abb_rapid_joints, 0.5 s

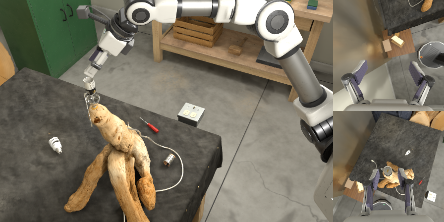R joints 156 20 59 -28 -57 14, 675 -494 747, 57 -24 -78, -37 -93 1, 46. L joints 167 4 87 9 -58 110, 587 236 695, 39 -19 -90, -85 -45 -27, 96. Torso joints 845. Camera 710 244 1282, -21 -68 -70, -95 31 -1
T_ROB_R: MoveAbsJ [155.8,20.1,59.3,-27.6,-57.4,13.7], vmax, fine, tool0;
T_ROB_R: g_MoveTo 46.0;
T_ROB_L: MoveAbsJ [167.1,4.2,86.6,9.2,-57.8,110.1], vmax, fine, tool0;
T_ROB_L: g_MoveTo 96.0;
Set_torso [845.0];

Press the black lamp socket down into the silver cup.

T_ROB_R: MoveAbsJ [154.8,20.1,59.5,-27.6,-54.8,14.2], vmax, fine, tool0;
T_ROB_L: MoveAbsJ [167.1,4.2,86.6,9.2,-57.9,110.1], vmax, fine, tool0;
